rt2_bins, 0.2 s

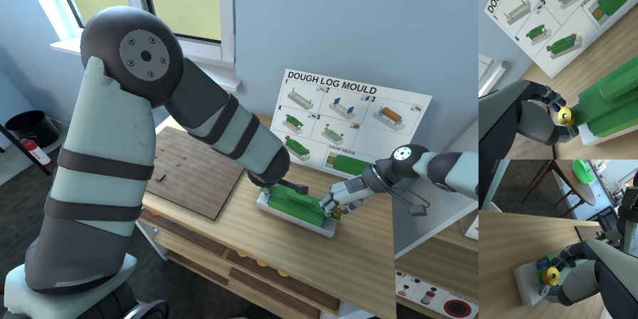R 484 -82 903, 1 0 -100, -45 89 0, 33, tips 12 16 104, 20 62 105, 5 62 105, -8 34 55. L 490 112 907, 0 -1 -100, -97 -26 0, 33, tips 13 -16 105, 19 -62 106, 5 -63 106, -8 -34 55. Base. Head 24 47. Camera 127 33 1400, 62 28 -73, 41 -91 0

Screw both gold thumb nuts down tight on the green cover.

0 128 127 128 128 129 209 149 128 128 128 128 128 128 128 128 128 128 128 128 129 127 128 128 128 211 149 128 128 128 128 128 128 128 128 128 128 128 128 128 128 128 128 128
